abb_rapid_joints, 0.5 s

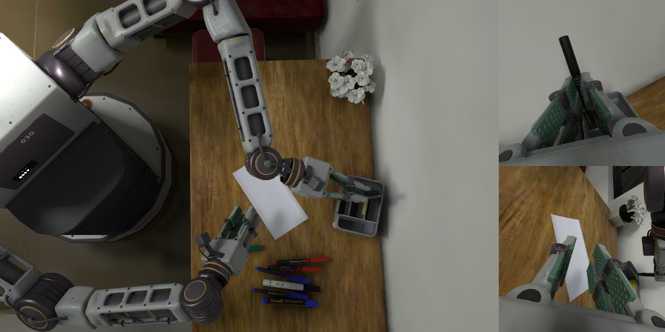R joints 74 -2 -53 60 102 -75 85, 594 248 99, -24 83 -51, 62 53 57, 30. L joints -41 122 37 105 27 -59 -81, 743 461 172, 87 45 -21, 46 -89 1, 10. Torso joints 45. Camera 622 215 1150, -10 12 -99, 73 68 1
T_ROB_R: MoveAbsJ [73.8,-2.2,-53.1,60.4,102.4,-74.9,85.2], vmax, fine, tool0;
T_ROB_R: g_MoveTo 29.6;
T_ROB_L: MoveAbsJ [-40.8,122.3,37.1,104.8,27.2,-58.6,-80.8], vmax, fine, tool0;
T_ROB_L: g_MoveTo 9.5;
Set_torso [45.3];

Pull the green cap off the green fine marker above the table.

T_ROB_R: MoveAbsJ [75.8,-2.9,-53.8,58.1,101.9,-78.7,77.7], vmax, fine, tool0;
T_ROB_L: MoveAbsJ [-45.2,128.1,39.4,96.9,31.0,-58.2,-80.7], vmax, fine, tool0;
T_ROB_L: g_MoveTo 0.0;
